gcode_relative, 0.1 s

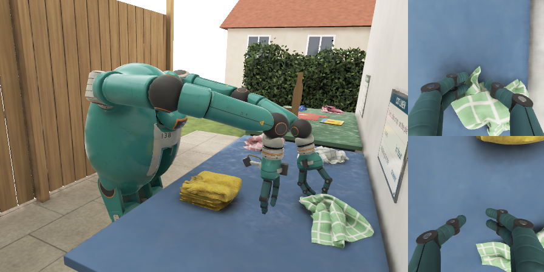R 589 -169 898, 1 1 -100, 0 100 1, 35, tips 0 -27 145, 12 25 147, -12 26 147. L 708 88 857, 37 -5 -93, 89 -27 37, 27, tips 0 23 145, 12 -21 146, -12 -21 146. Base. Camera 740 -909 1290, -43 87 -26, 89 45 4

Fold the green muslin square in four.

T1 G91 G1 X0.0 Y0.0 Z0.0 A0.0 B0.0 C0.0 S34.7
T2 G91 G1 X0.0 Y-1.2 Z-2.4 A0.0 B0.0 C0.0 S27.7
